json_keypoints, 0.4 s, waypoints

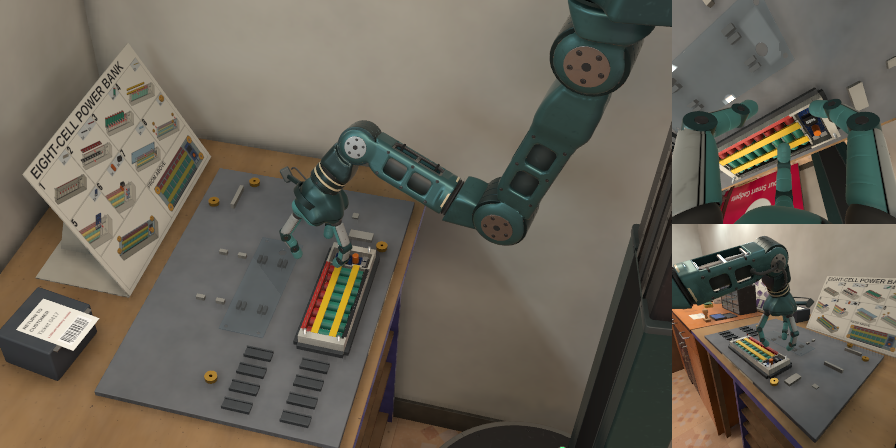R 472 -82 75, 0 0 -100, -93 -36 0, 68, tips 0 -43 153, 37 21 153, -36 21 153. Base. Camera 271 1108 1267, 11 -72 -68, -99 -14 0
{"arm": {"points": [472.5, -81.7, 194.7, 513.5, -66.2, 74.5, 431.0, -98.2, 74.8], "thumb": [0.0, -43.3, 152.7], "index": [36.6, 21.1, 152.8], "middle": [-36.4, 21.0, 153.0]}, "base": [0.0, 0.0, 0.000]}

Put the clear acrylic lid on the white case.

{"arm": {"points": [576.0, -25.8, 200.1, 622.9, 27.7, 80.2, 528.6, -78.8, 80.1], "thumb": [0.0, -69.9, 151.9], "index": [60.9, 35.4, 151.9], "middle": [-60.8, 35.3, 152.2]}}
